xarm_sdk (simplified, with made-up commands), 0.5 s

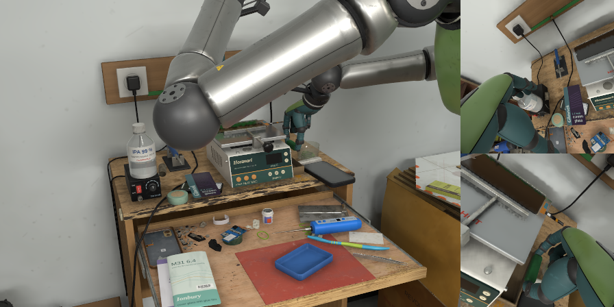R 575 188 836, -1 11 -99, 100 10 0, 29, tips 15 17 124, 15 77 125, 6 45 63, -10 42 56, -22 42 51. L 429 438 1035, 0 0 -100, -92 -39 0, 96, tips 15 12 123, 21 -106 124, 4 -105 125, -13 -106 122, -28 -104 102. Camera -588 626 1265, 92 -21 -34, -24 -97 -4
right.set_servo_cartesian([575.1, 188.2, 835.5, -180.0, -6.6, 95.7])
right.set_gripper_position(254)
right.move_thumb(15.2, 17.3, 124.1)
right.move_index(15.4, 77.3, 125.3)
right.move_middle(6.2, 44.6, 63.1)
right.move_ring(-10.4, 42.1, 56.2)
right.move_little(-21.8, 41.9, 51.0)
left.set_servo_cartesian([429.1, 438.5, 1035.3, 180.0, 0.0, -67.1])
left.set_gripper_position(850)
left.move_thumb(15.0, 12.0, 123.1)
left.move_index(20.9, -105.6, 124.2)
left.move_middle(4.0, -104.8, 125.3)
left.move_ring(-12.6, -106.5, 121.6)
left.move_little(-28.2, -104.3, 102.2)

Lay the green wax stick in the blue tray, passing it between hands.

right.set_servo_cartesian([574.9, 188.3, 835.4, -180.0, -6.6, 95.7])
right.set_gripper_position(119)
right.move_thumb(16.1, 29.1, 122.2)
right.move_index(16.4, 65.5, 123.5)
right.move_middle(6.2, 44.7, 63.1)
right.move_ring(-10.6, 42.3, 56.1)
right.move_little(-21.1, 41.1, 51.5)
left.set_servo_cartesian([429.0, 438.6, 1035.3, 180.0, 0.0, -67.1])
left.set_gripper_position(637)
left.move_index(15.0, -105.7, 124.2)
left.move_middle(6.2, -44.1, 78.0)
left.move_ring(-10.4, -39.8, 68.5)
left.move_little(-20.9, -37.8, 62.5)
